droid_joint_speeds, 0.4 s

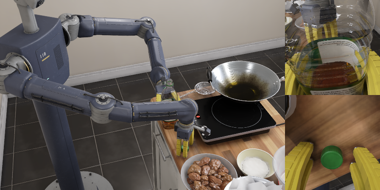R joints 79 -2 -87 32 -129 99 4, 774 -26 909, 0 0 -100, 0 -100 0, 62. L joints 71 49 -97 105 -57 -5 -48, 659 92 1000, 54 -81 -24, -83 -56 0, 72. Camera 1099 -1087 2097, -35 71 -62, 91 41 -5

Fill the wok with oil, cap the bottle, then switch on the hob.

[0.00, 0.00, 0.00, 0.00, 0.00, 0.00, 0.00, 0.82, 0.00, 0.00, 0.00, 0.00, 0.00, 0.00, 0.00, 0.43]
